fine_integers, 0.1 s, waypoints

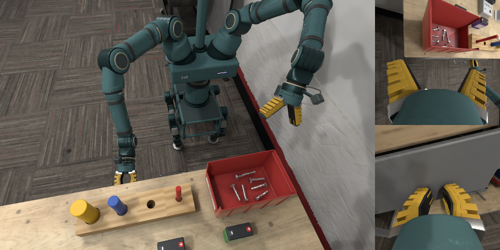R 715 -465 784, 95 -12 -27, -13 -99 0, 22. L 703 85 1098, 49 -37 -79, -14 -93 35, 87. Camera 1029 -288 1635, -56 13 -82, 19 98 2
71500,-46454,78374,24437,-1629,18466,2199,70312,8526,109819,26544,-583,7451,8671

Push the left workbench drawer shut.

73908,-46233,78427,24581,-1651,18181,2011,70203,8568,109951,26540,-641,7304,8671
